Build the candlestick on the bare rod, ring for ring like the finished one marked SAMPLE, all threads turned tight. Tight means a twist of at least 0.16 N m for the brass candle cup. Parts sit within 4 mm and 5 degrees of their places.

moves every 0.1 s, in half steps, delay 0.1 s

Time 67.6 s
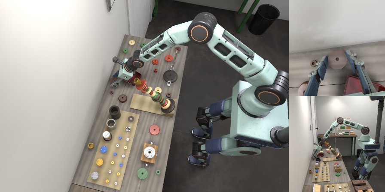C565 R452767396447584505511500599057e550644381

R517416499500492500500
R528406496500488500500
R538408493499484498500
R548412493499480498500
R558418493500478500500
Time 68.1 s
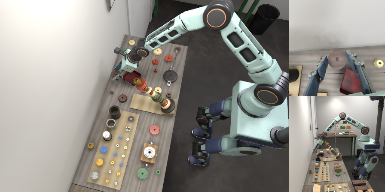C565 R458745395446584501502500600057e562628384

R563426493498478501500
R569430494497476500500
R573434496499474498500
R574436497500474500500
R576440499497474500500
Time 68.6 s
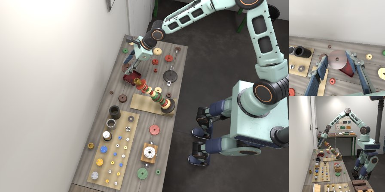C565 R476724393447585491481499598057e585616393

R575442505497476500500
R576440509497474500500
R577440510497474500500
R579442516500476500500
R580444521500476500500
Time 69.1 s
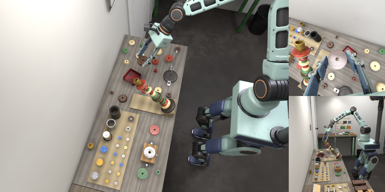C565 R497708395451585478459500591057e610611398

R580446524497478500500e579508509
R582450527497480500500e579510506
R588460530498482501500
R590472531500482500500
R589494526499488498500
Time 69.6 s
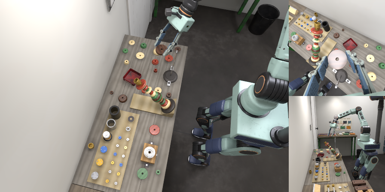C565 R518695401455585471444499583057e632611398

R583514521499494498500
R556526512
R528530506
R510520503499498498500
hold
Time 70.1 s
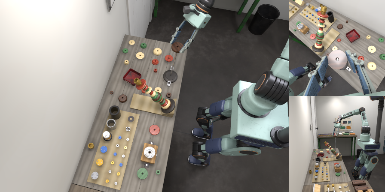C565 R538697406458585467438499578057e646614397

R500500500
hold
hold
R500504500
R498508501
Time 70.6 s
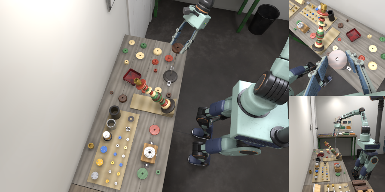C565 R539699406459585467437500578057e645614398

R498512501
R500510500
R500510500
R500510500
R500510500
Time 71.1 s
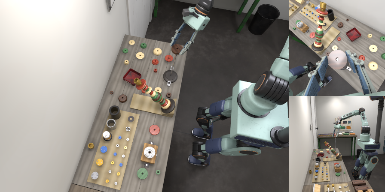C565 R538701406459585466437500578057e645615399

R500508500
R500508500
hold
hold
hold
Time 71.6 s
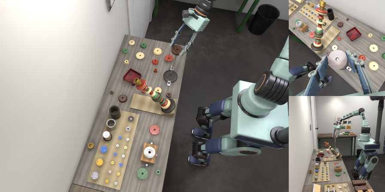C565 R539703406459585466437500578057e645616399

R500500500
R500504500
R500516500
R500532500
R498550501
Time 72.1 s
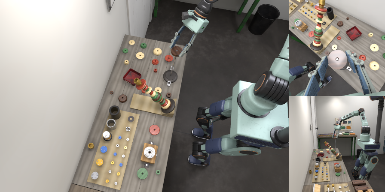C565 R539705406459585466437500578057e645617400

R498566501
R498576501
R500582500
R500584500
R500582500
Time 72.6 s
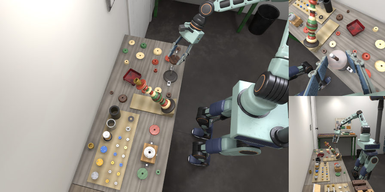C565 R538726406459584466437500578057e642624407

R500582500
R501584502
R501584502e484548528
R500582500e483550526
R500578500
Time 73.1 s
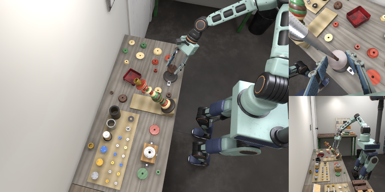C565 R539749407459585466437500578057e637636415

R500570500
R501550502
R501530502502500499513
R500514500
hold
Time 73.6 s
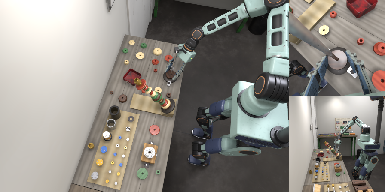C565 R539764407459585466437500578059e633647420

hold
hold
hold
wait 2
R506488511
R510474523
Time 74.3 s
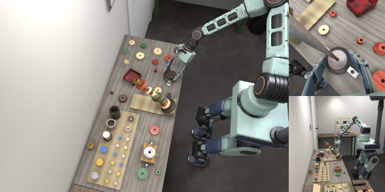C565 R539763407459585467437500578070e633647420

R515458542
R513450561500500500503
R497456584
R478472591
R461486592
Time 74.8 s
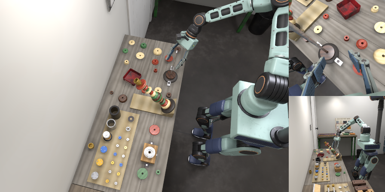C565 R541753420459585467437500578073e638645418

R450496588
R443506586
R440518583501502502500
R444532575
R453544563
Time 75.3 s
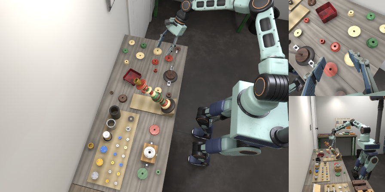C565 R526753446459584466437501578073e622657423

R469546542
R485538522
R495520509
hold
hold
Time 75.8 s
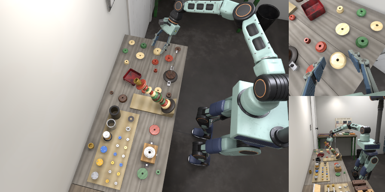C565 R520762454458585466437500578073e610670424

hold
R500512500
R500522500
R500526497e501522502
R502522499500500500494
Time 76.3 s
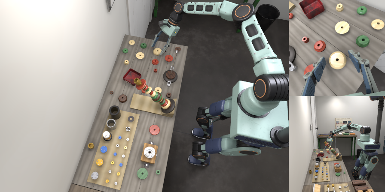C565 R520765454459585467437500578073e610671424

R500514500
R498508501
hold
hold
R500500500500500500478
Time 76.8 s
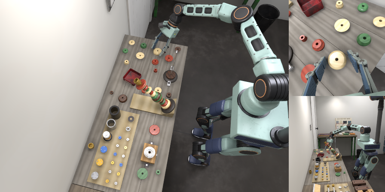C565 R520768454458585467437500578067e610674424

hold
R502502499
hold
hold
hold
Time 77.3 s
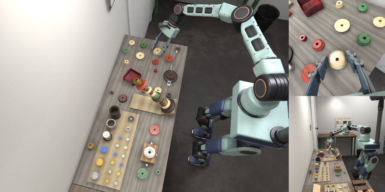C565 R520768454458585467437500578056e610674424

R500500500
R500486497
R502464493
R508434484
R513416472
R516406462
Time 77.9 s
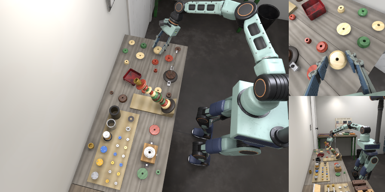C565 R521760452458585467438499578056e613667424

R517402456
R518400455e542426482
R517402454e539432479
R517402454
R517402454
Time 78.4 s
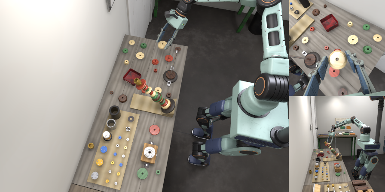C565 R525736442458585468438499578056e625645420

R518404452
R519406450
R519408447
R521412440
R527428431e540448453
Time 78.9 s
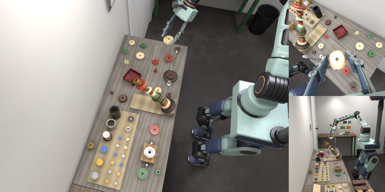C565 R531707427458585468438499578056e634625409

R529448424e542458454
R529482426
R524514437
R513526464
R504526486
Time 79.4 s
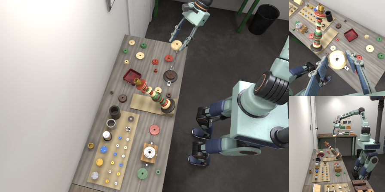C565 R538698408458585467438499578056e644614397

R500522497
R500518500
R500510500
hold
hold
